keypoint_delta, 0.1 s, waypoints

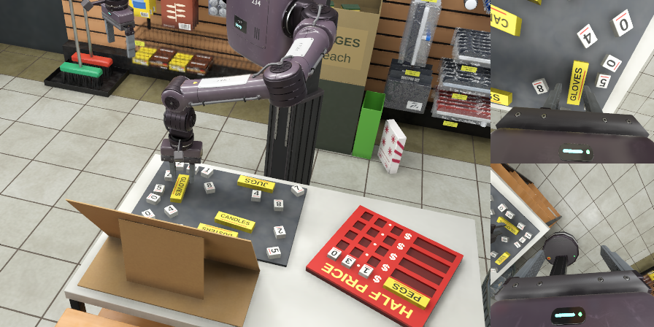R -337 754 1503, 0 100 0, -64 0 77, 110. L -132 1020 1216, 1 100 0, -100 1 7, 41. Base. Camera 1084, 3 62 78, 100 -5 0

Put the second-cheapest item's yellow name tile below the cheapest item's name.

R501500500 L491508506497500504496502496 B500500500
